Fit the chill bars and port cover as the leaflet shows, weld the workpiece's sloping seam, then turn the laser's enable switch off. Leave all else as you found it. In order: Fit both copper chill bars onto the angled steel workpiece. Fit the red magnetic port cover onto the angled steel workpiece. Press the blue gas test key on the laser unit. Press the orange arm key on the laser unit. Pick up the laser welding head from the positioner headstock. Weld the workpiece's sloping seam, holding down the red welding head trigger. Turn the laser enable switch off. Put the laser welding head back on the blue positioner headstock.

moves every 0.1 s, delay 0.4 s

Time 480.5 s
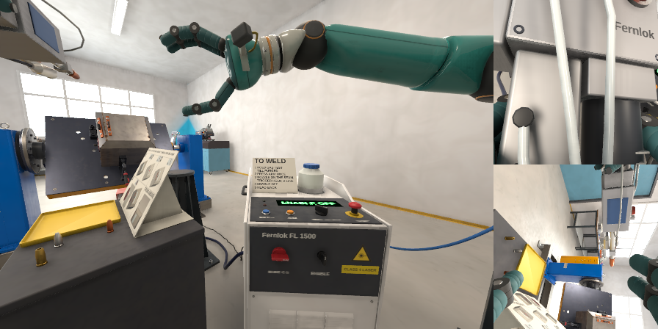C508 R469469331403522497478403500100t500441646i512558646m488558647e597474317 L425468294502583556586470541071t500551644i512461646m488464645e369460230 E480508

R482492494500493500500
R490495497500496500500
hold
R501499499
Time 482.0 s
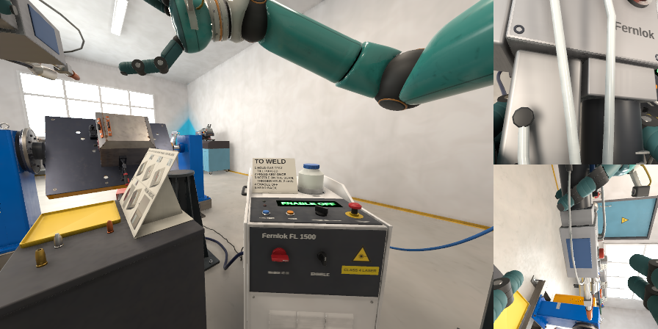C508 R449456323407524472477403495100t500441646i512558646m488558647e570475327 L425468294502583556586470541071t500551644i512461646m488464645e369460229 E480508

R476502493503500502500e480497502
R478503494e484496501
R482503494
R484503494
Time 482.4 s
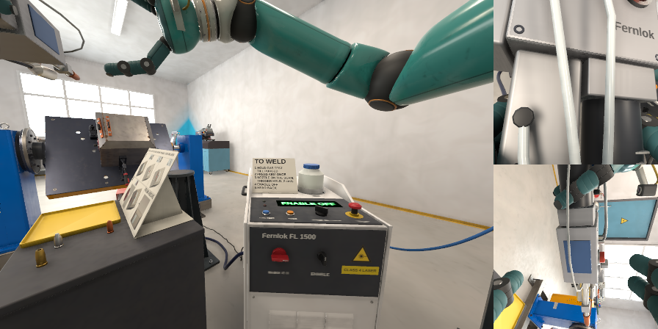C508 R443457322407523473478403492100t500441646i512558646m488558647e566475328 L425468294502583556586470541071t500551644i512461646m488464645e369460229 E480508

R485504495
R485503495
R486502495
R486502494
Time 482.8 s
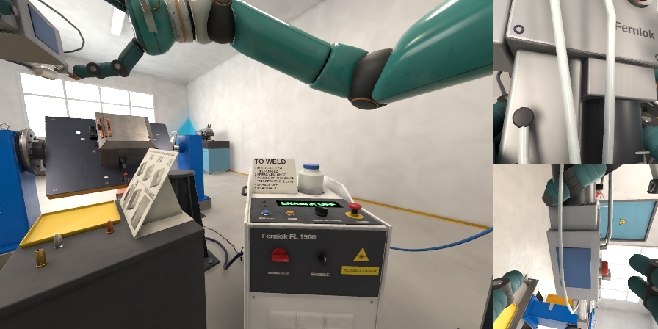C508 R433459319406523473479403490100t500441646i512558646m488558647e558474328 L425468294502583556586470541071t500551644i512461646m488464645e369460229 E480508

R489502495
R492501497
R497500498
R500500498
